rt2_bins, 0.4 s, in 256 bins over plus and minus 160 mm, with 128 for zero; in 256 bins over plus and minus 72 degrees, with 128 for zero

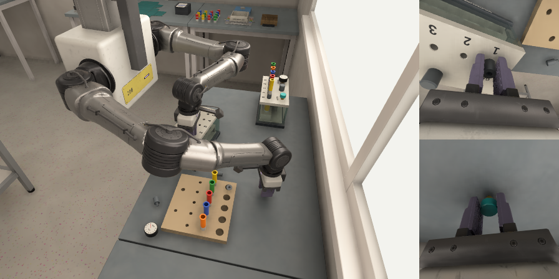R 641 -179 30, 0 0 -100, -38 93 0, 25. L 345 -115 140, -1 0 -100, 10 -100 0, 18. Base. Camera 636 -748 739, -24 70 -67, 94 33 1

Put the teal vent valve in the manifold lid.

0 128 128 128 128 128 128 201 128 128 140 128 128 128 254 128 128 128
